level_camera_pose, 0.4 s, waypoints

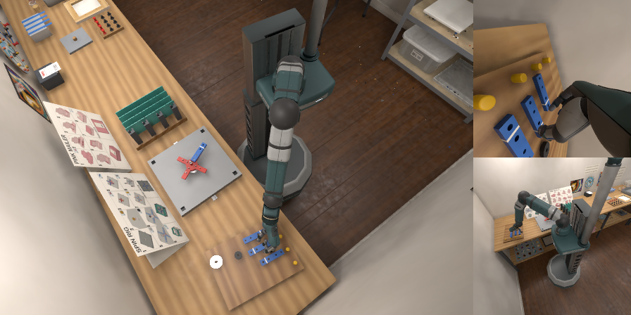R 12 1236 165, -52 81 -27, 46 0 -89, 21, tips 15 22 124, 16 72 126, 6 43 75. Base. Camera 2100, -7 90 42, 100 8 0
R503809291448581473546500411021t500500500i500500500m500500500 B500500500

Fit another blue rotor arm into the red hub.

R504817291449582474545500411021t500500501
